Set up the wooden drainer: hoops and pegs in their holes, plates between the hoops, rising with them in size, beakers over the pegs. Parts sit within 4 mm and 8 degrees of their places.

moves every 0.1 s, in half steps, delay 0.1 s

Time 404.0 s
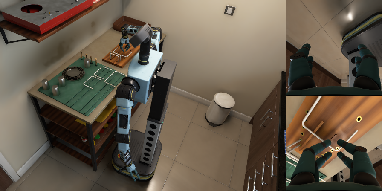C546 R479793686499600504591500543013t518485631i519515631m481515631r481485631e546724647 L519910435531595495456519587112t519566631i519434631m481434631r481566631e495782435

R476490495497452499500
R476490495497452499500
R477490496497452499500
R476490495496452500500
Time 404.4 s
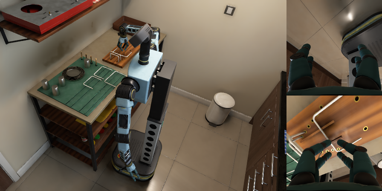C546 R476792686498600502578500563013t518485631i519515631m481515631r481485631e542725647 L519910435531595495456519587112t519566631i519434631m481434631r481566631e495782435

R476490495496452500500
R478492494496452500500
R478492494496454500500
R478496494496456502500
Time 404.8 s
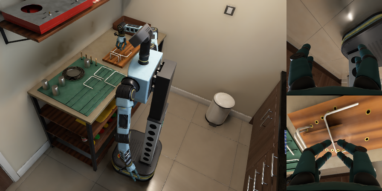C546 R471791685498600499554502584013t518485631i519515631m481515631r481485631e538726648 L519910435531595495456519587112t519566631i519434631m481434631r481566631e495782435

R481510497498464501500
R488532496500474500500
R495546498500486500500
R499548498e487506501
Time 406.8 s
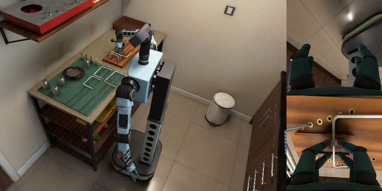C546 R469807685499600497538503592013t518485631i519515631m481515631r481485631e531730647 L519910435531595495456519587112t519566631i519434631m481434631r481566631e495782435

hold
hold
hold
Rt500505500i500495500m500495500r500505500
hold
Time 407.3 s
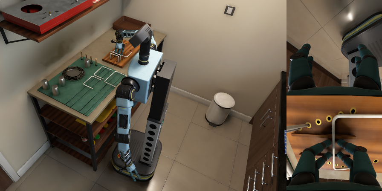C546 R469808685499600497538503592013t518486631i519515631m481515631r481485631e531730647 L519910435531595495456519587112t519566631i519434631m481434631r481566631e495782435

Rt500505500m500495500r500505500
Rt500505500i500495500m500495500r500505500
Rt500501500i500495500m500494500r500505500
Rt500502499i500497499m500496499r500503499
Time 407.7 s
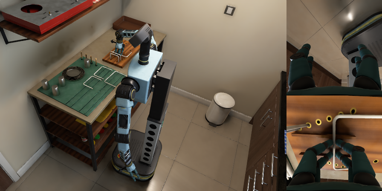C546 R469808685499600497538503592003t518490632i519510632m481509632r481490632e531730647 L519910435531595495456519587112t519566631i519434631m481434631r481566631e495782435

Rt500506497i500491495m500490495r500509495
Rt500511495i500485492m500484492r500516492
Rt500512494i500483491m500483490r500518491
Rm500483491
Rr500517491
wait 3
R502490499
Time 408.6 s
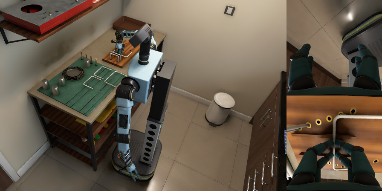C546 R469808685499600497538503592000t518492630i519509631m481508631r481492631e531730647 L519910435531595495456519587112t519566631i519434631m481434631r481566631e495782435

R502478499
R503456501
R505436502
R507416506
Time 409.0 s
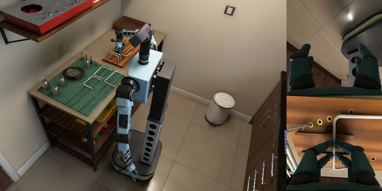C546 R469801685499600497538503592000t518492630i519509631m481508631r481492631e533729648 L519910435531595495456519587112t519566631i519434631m481434631r481566631e495782435

R507404506500502500500
R504398498500504500500
R498402486502508499500
R490426459502520499500
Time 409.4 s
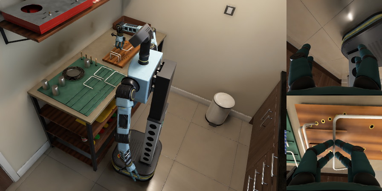C546 R469785685498600498541503591000t518492630i519509631m481508631r481492631e536725648 L519910435531595495456519587112t519566631i519434631m481434631r481566631e495782435

R483456431503532501500
R475482408503542503500
R473498398505546502500
R471504393505548502500
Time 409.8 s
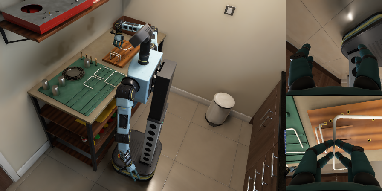C546 R465782673497600501558501581000t518492630i519509631m481508631r481492631e539724648 L519910435531595495456519587112t519566631i519434631m481434631r481566631e495782435

R469506392503548503500
R470506391503550503500
R470508391503550503500
R470508391503550503500t500510496e468502502
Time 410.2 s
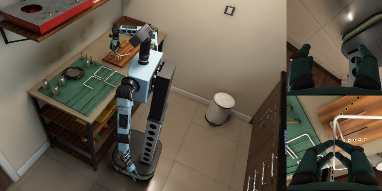C546 R460783656496600505579500562000t518492630i519509631m481508631r481492631e538725648 L519910435531595495456519587112t519566631i519434631m481434631r481566631e495782435

R470506391503550503500e461502501
R470506389503550501500
R469508387503550501500
R466514380500550500500
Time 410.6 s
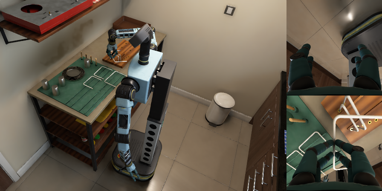C546 R454785635498600508594499534001t518492631i519509631m481508631r481492631e531726648 L519910435531595495456519587112t519566631i519434631m481434631r481566631e495782434

R465518372499550498500
R464522366496550495500
R465524361494548496500
R465524361494548496500e402518467
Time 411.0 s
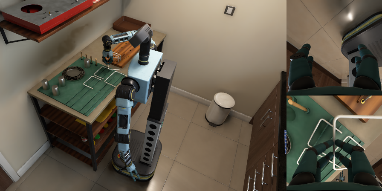C546 R448788616502600507599498510001t518492631i519509631m481508631r481492631e516729645 L519910435531595495456519587112t519566631i519434631m481434631r481566631e495782434

R465524361494550496500
R465524361494550496500
R465526361492550497500
R465526361492550497500
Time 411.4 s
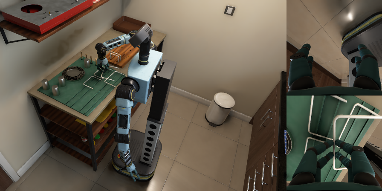C546 R441792593505600503598495482001t518492631i519509631m481508631r481492631e499733638 L519910435531595495456519588112t519566631i519434631m481434631r481566631e495782435

R466528365492548497500
R470532378494542496500
R477542401495536498500
R485556437496524500500
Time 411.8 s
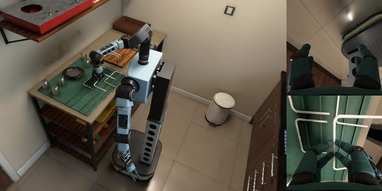C546 R435798573508600498591492458001t518492631i519509631m481508631r481492630e486738626 L519910435531595495456519588112t519566631i519434631m481434631r481566631e495782435

R493564468
R500558489
R502542499
R503524501
